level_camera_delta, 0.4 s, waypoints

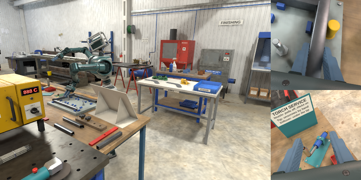R -978 224 1981, -68 52 -52, -61 0 79, 49. L -733 563 1647, -41 69 -60, -82 0 57, 25. Base. Camera 619, 1 28 96, 100 -2 0

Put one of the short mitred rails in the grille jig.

R500500500 L501510500500500501475 B500500500
